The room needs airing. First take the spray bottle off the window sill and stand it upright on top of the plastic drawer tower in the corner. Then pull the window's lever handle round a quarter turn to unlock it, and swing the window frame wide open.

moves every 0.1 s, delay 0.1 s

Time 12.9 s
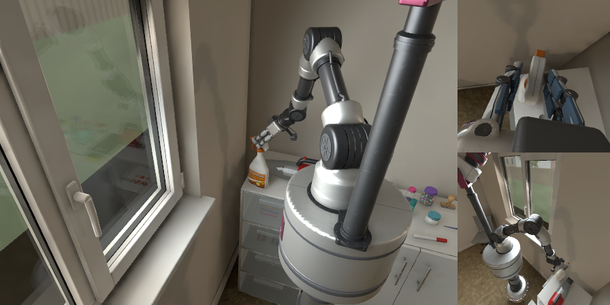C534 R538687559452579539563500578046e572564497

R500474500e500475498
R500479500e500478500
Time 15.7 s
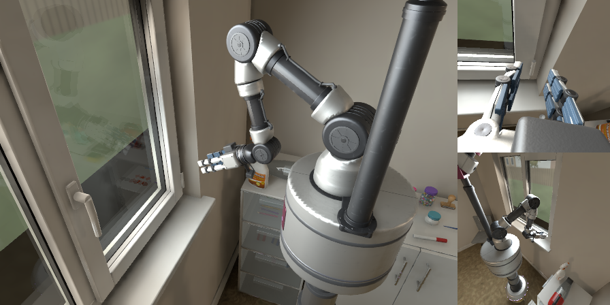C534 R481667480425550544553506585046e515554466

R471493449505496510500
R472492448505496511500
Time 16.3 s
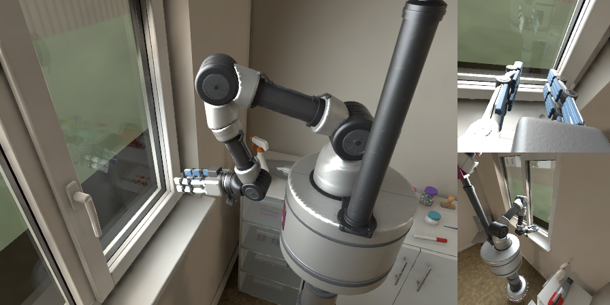C534 R464662449413527542546507589043e494566426

R477491447506496512500
R478491447506496512500
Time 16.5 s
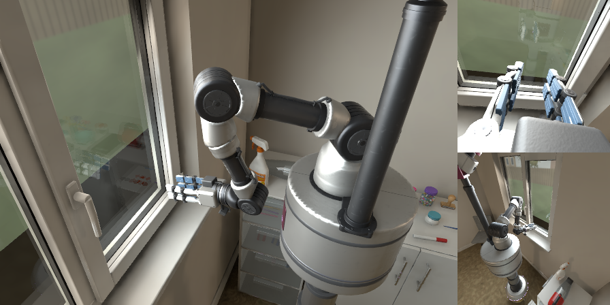C534 R460660438410517541543506590043e494570412

R478490445506496512500
R478490445506496512500
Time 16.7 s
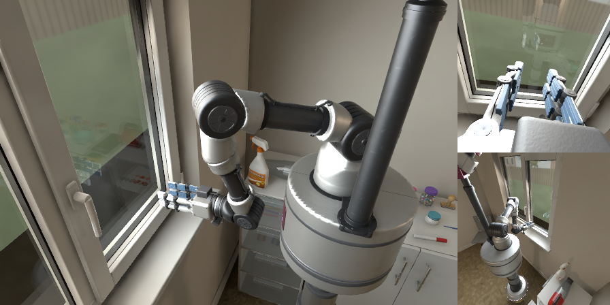C534 R455658427408508539540506592043e495573399

R478490446506496512497
R479491447507496512500
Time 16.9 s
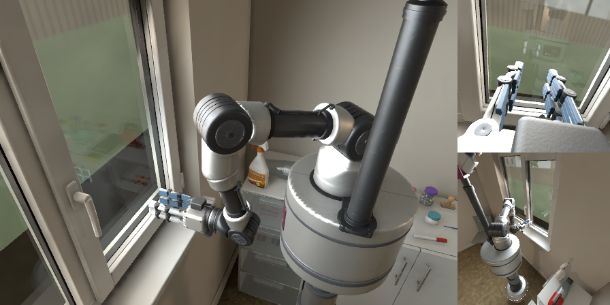C534 R451656416407499537537505593043e497575389

R479490446507496512500
R479490447506496512500
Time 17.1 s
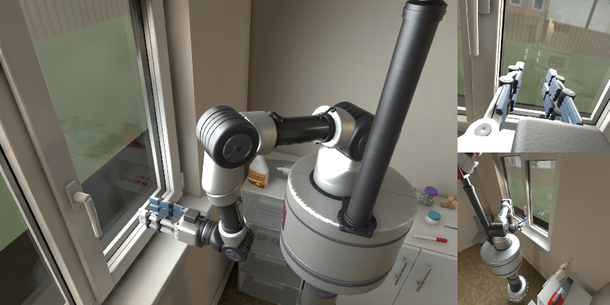C534 R446654405407489534534504594040e500579382

R477489447506496512500
R474489450506496511500
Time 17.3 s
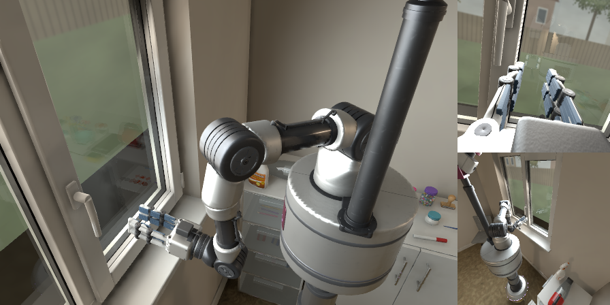C534 R442652394407479532532503595040e502582376

R467487463505496509500
R461485479503497506496
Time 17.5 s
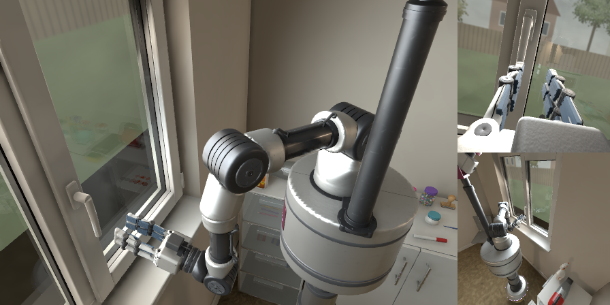C534 R436650384409471529530501596040e504586372

R462485496
R468488505501499500493
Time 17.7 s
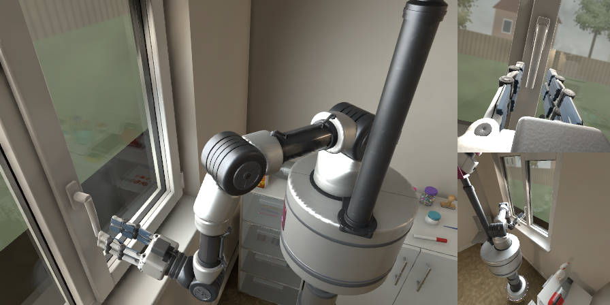C534 R428647381410467527528501596037e503588373

R477492507
R484495506
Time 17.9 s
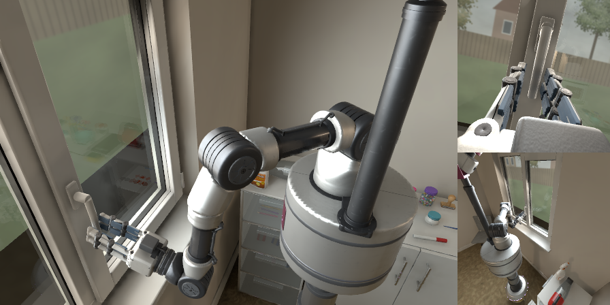C534 R422644382410466527528500596032e501588376

R492497503500499500500
R497499502
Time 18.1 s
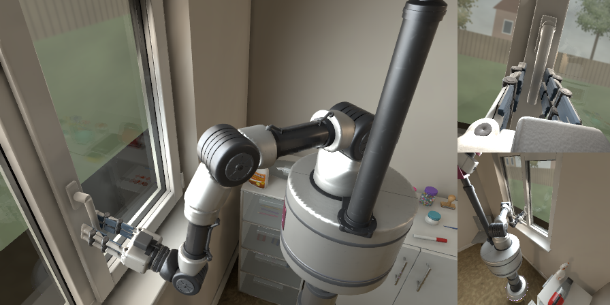C534 R419644383409467526528500596032e500587378

hold
R501500500500500500468
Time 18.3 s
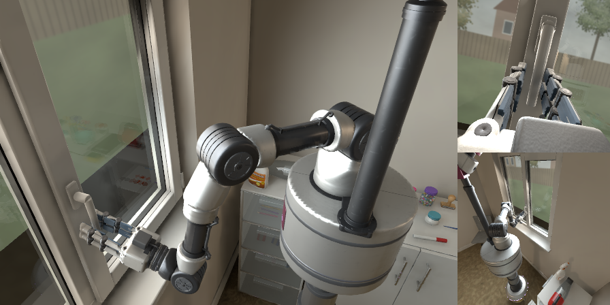C534 R419643383409466526527500596032e500587379

R500500500
hold
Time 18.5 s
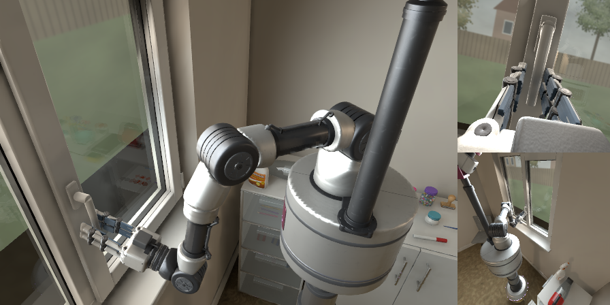C534 R419643383409466526527500596030e500587379

hold
hold
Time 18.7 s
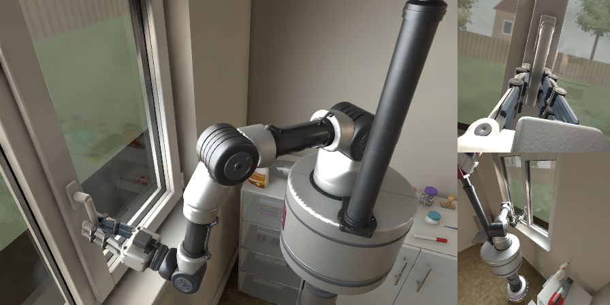C534 R419643384410466526528500596017e500587379

hold
hold
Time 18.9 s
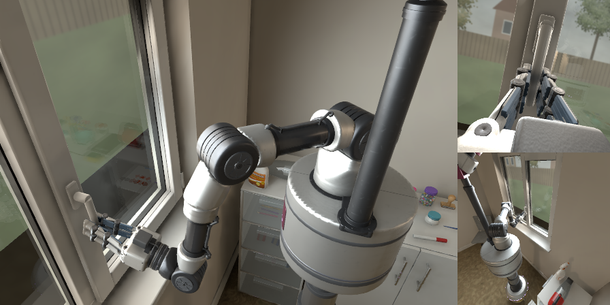C534 R419643384410466526528500596016e500587379

hold
R501500500503500498500
R502500503507500497500
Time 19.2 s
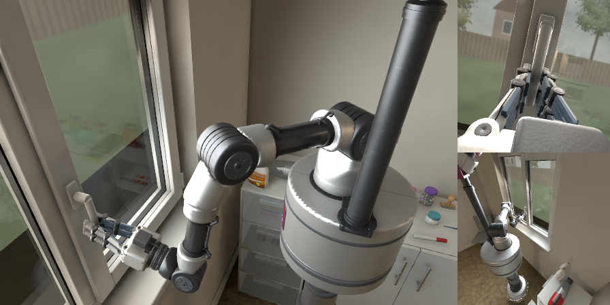C534 R419643384410466526528500596016e500587379

R504500508513500496500
R505499514519500495500
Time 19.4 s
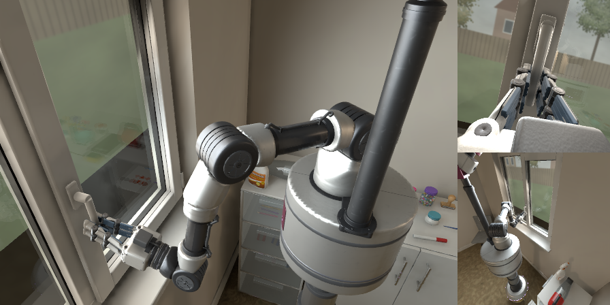C534 R419643384409467525527497596017e500586379

R506498519523501494500
R508496524524501494500
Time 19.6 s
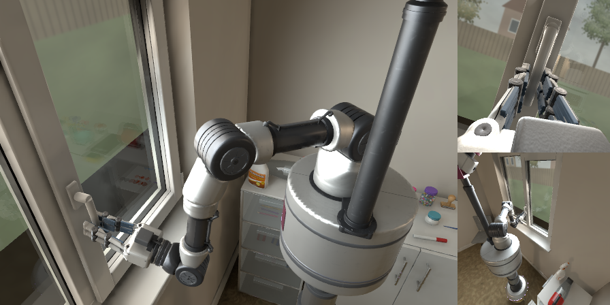C534 R420643384408467519525485596021e499585381

R509494525524501494500
R509492525524502495500
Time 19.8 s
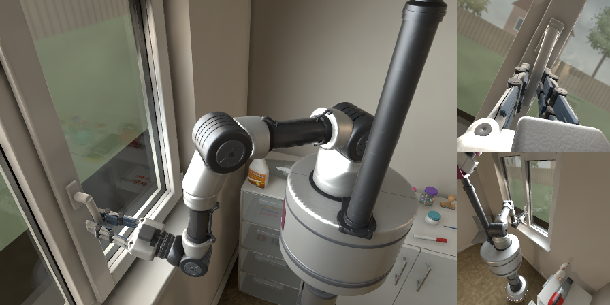C534 R421643387406468514523470593022e497583385

R509490524524502495500
R509489523523501496500
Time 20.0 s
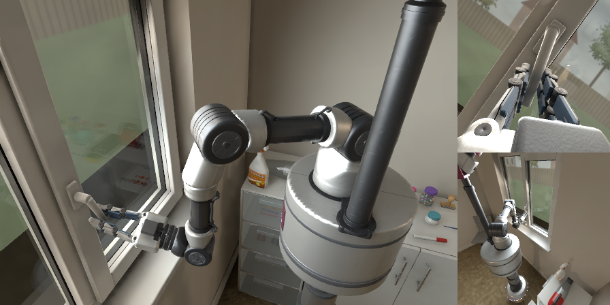C534 R422642390405470509522457587021e496580389

R509487522523500496500
R509485521523500496500
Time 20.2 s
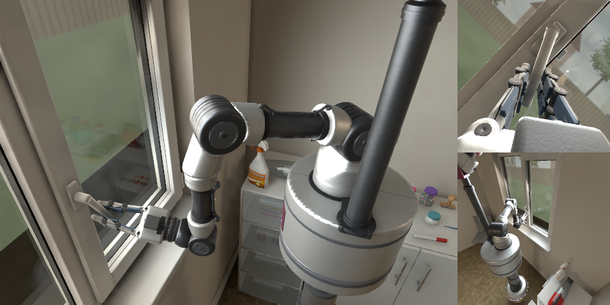C534 R423641393404472504519444581021e495577393

R509484520523500496500
R509482519522500496500
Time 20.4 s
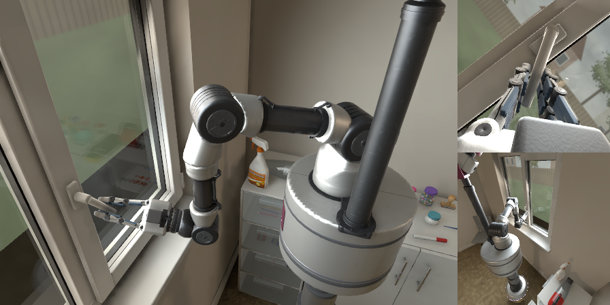C534 R424639395403476499516433572021e495574398

R508481518522500497500
R508479517522499497500
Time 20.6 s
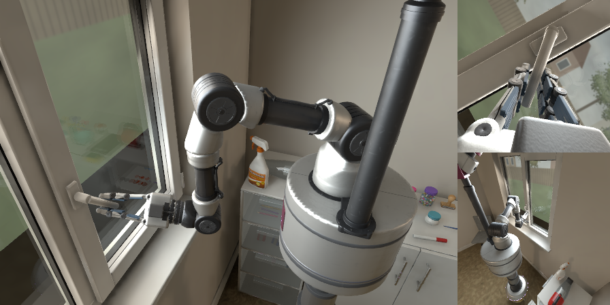C534 R424637397402481495512423563021e495569402

R508478516522499497500
R507476514522499497500
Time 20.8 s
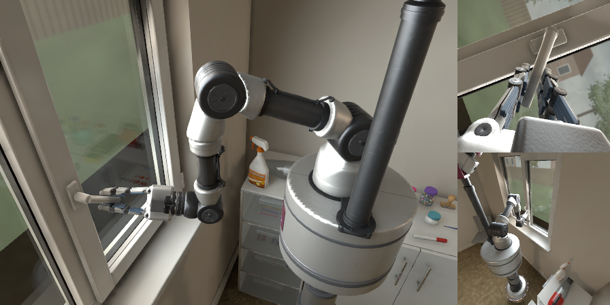C534 R425635399402485491508415552021e496564406

R506475512522499497500
R506475511522498497500
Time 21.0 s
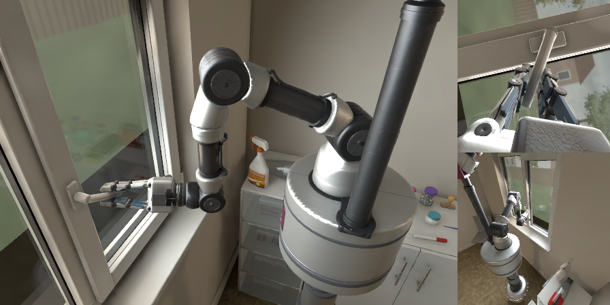C534 R426632401401491488504408539021e499558409

R505474509521498497500
R504474507521498496500
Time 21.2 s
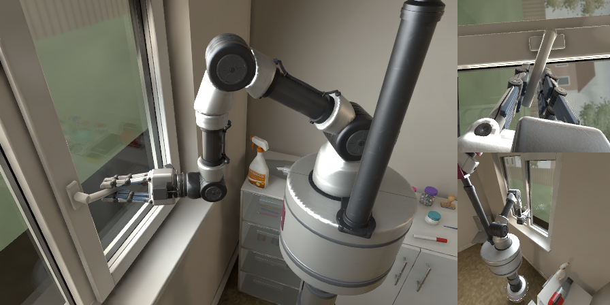C534 R426629402401497485499404527021e502551412

R503473506521499496500
R503469504520499497500
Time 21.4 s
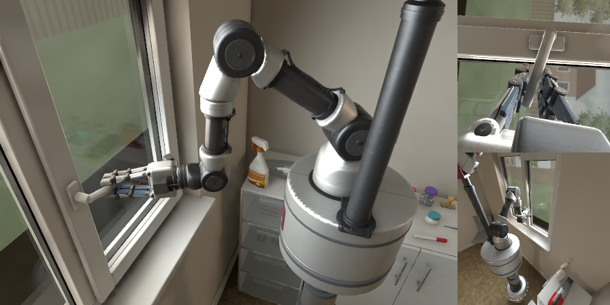C534 R427627403401504484494401514021e506545414

R501471503517500498500
R501475502513500500500
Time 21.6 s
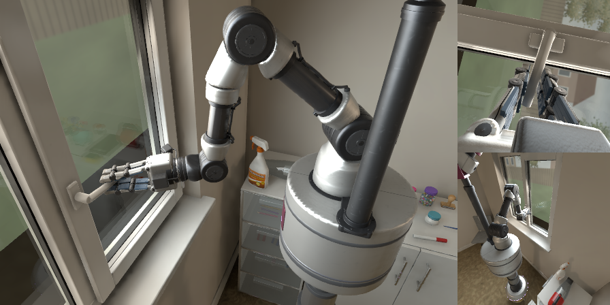C534 R428623403402511484489401501020e511539415

hold
hold
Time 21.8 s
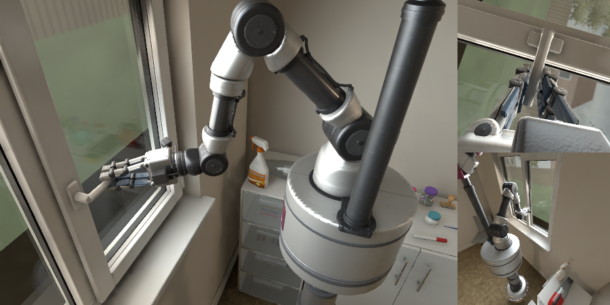C534 R428622403402514485487401495020e515534415

hold
hold
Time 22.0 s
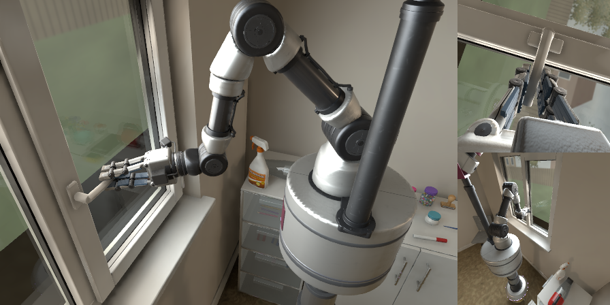C534 R427622404402513485487401495020e515534415

hold
R505486499501498503500
R510488498499497502500
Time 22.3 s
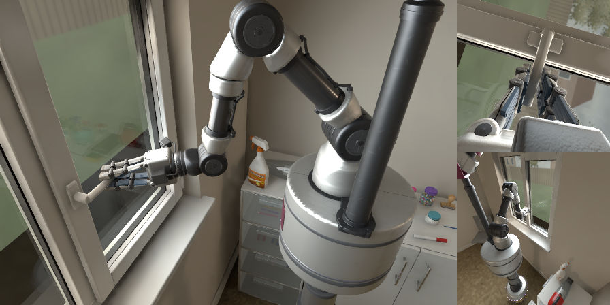C534 R427622404402513485488401495019e515534415

R519495496495495499500
R528493495492493495500
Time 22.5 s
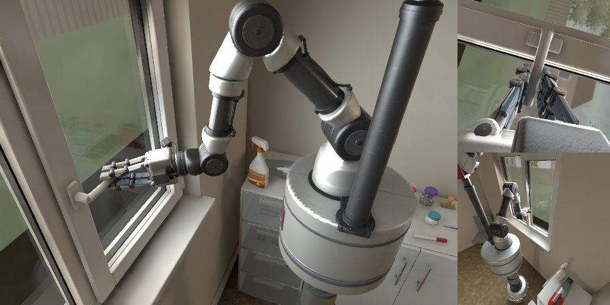C534 R428622403402513484488401497019e515534416

R535494494493491490500
R536493495495491486500
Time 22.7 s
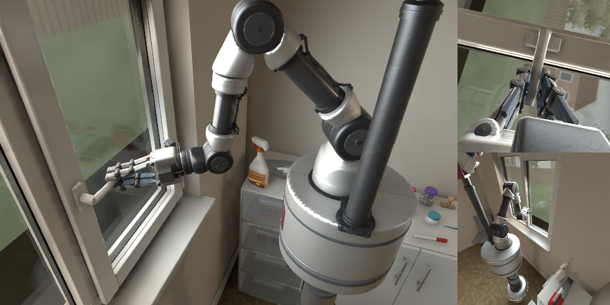C534 R433622403403515479484401503017e516533417

R534493496496491484500
R532493497496492483500
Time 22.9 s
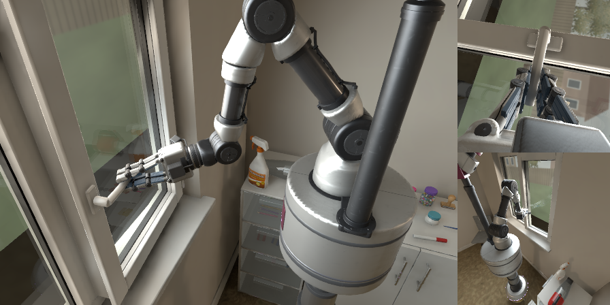C534 R440622402407524471474404505017e522527420

R531493498497493483500
R531492499497493483500
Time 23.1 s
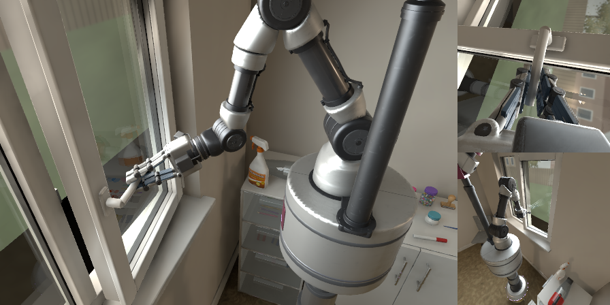C534 R445622401413535465461408505017e530522422

R531493500497493483500
R530493501498493484500
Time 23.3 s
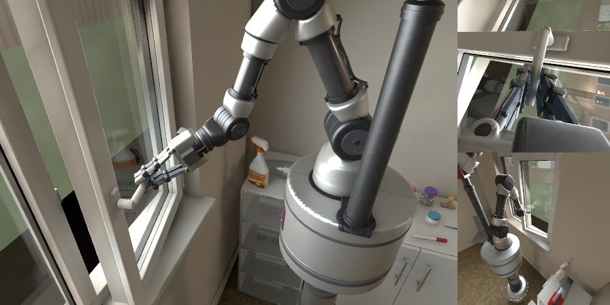C534 R450622401418543462452412504017e538518423

R528493502498493484500
R526493502498494485500
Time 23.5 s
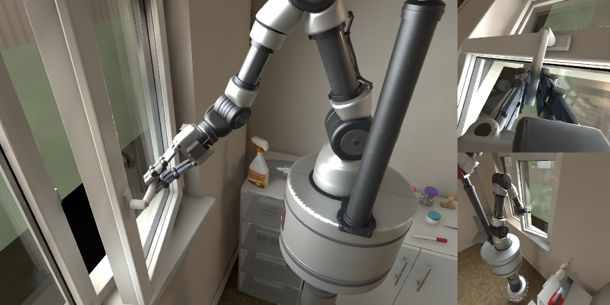C534 R457621401429555456439421502017e544515424

R525494503499494485500
R526494504499494486500
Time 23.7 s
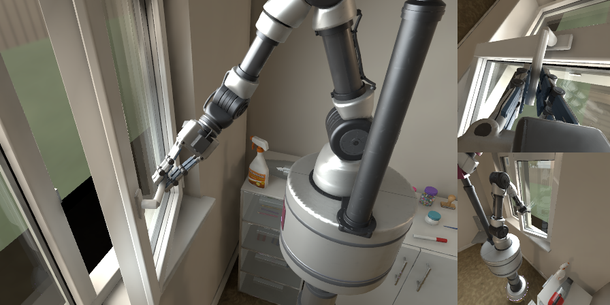C534 R462621401438562453430429499017e549513425

R529494505499493486500
R533495507500492485500
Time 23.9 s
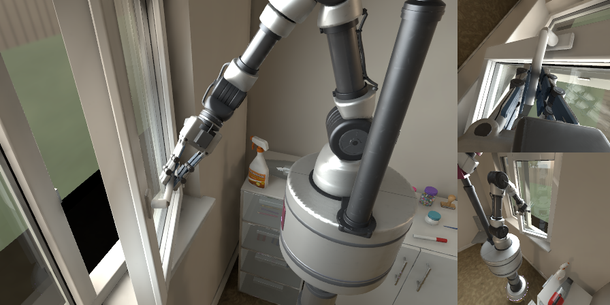C534 R467621402447569450423437495017e552512425

R541496511501489487500
R548497515500487491500
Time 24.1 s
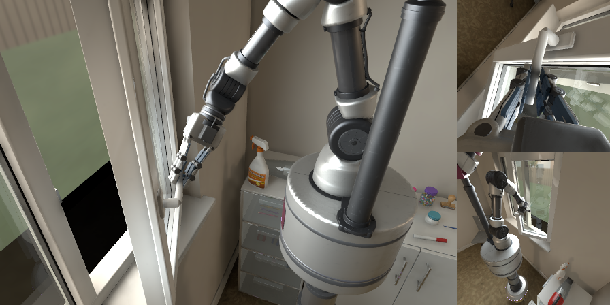C534 R472620403457574448417445490017e554511425

R554498520500485496500
R556498524500484498500
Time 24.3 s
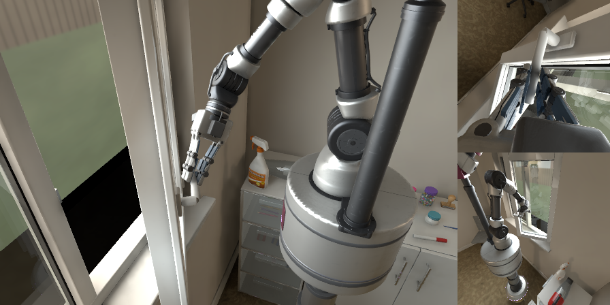C534 R481620405467577445415451482017e558511426

R555499527500484499500
R552499530500484500500
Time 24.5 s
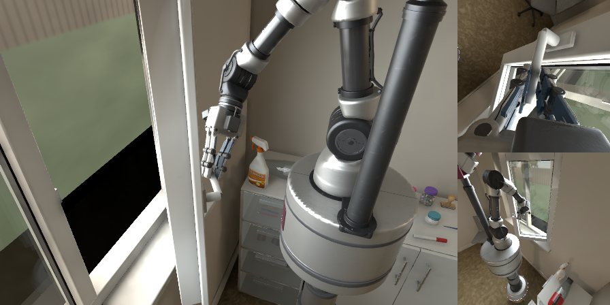C534 R493620409475578442417452472017e561510427

R549500532500484500500
R547500535500484500500
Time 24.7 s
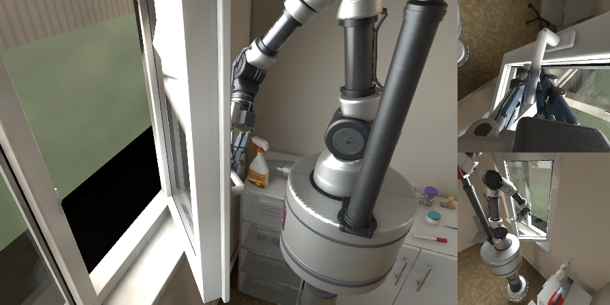C534 R504619415482578440421452462017e565509427

R543500536500485500500
R537500535500486500500
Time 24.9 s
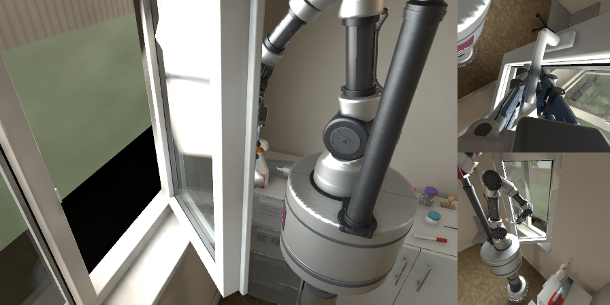C534 R513619422489578438426452453017e566509429

R528501528500489500500
R518501521500492500500
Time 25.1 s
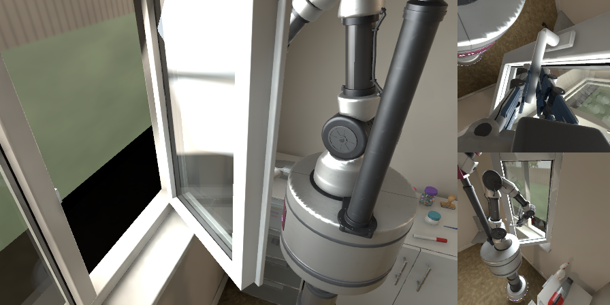C534 R522619429496578438431453445017e566510431

R510501513500495500500
R505501507
